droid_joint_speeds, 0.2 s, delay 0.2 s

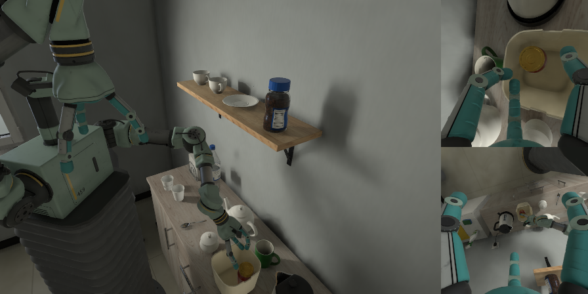R joints 160 16 -138 54 -103 164 39, 407 -217 774, 0 0 -100, 0 100 0, 142, tips 0 -82 147, 71 41 147, -71 41 147. L joints 89 17 -119 83 -144 59 -28, 661 76 175, 56 -4 -83, -18 -98 -7, 53, tips 0 79 147, 10 -6 147, -10 -6 147. Torso joints 504. Camera 737 -566 1008, -22 84 -51, 97 25 0

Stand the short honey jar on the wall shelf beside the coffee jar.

[0.00, 0.00, 0.00, 0.00, 0.00, 0.00, 0.00, 0.00, 0.000, 0.000, 0.000, 0.000, 0.000, 0.000, 0.000, 0.000, 0.000, -0.32, -0.21, 0.02, -0.54, -0.04, -0.07, 0.10, 0.63, 0.000, 0.000, 0.000, 0.000, 0.000, 0.000, 0.000, 0.000, 0.000, 0.000]
